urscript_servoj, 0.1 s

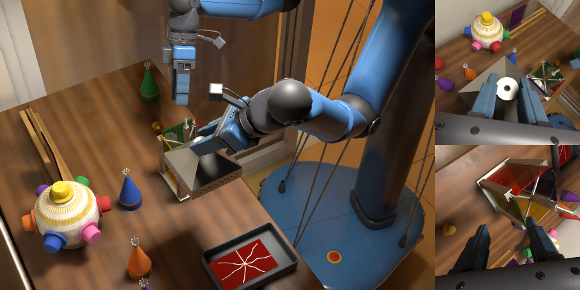R joints -20 16 100 24 -92 31, 539 46 185, 22 51 -84, 3 85 52, 54. L joints 29 20 118 43 -109 139, 556 317 324, 57 -43 -70, -60 -80 0, 31. Torso joints 778. Base. Camera 760 1114 1233, -19 -64 -75, -96 28 0
servoj([-0.3474, 0.2787, 1.7538, 0.4138, -1.6065, 0.5481]) # right
rq_move(110) # right
servoj([0.5109, 0.3447, 2.0542, 0.7548, -1.9009, 2.4285]) # left
rq_move(171) # left
set_torso([0.778])
set_base([0.000, 0.000, 0.0000])

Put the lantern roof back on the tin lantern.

servoj([-0.3626, 0.2939, 1.7437, 0.3018, -1.6213, 0.1567]) # right
servoj([0.3992, 0.2910, 2.1327, 0.6977, -1.8705, 2.5047]) # left
rq_move(255) # left
set_base([0.000, 0.000, -0.0003])
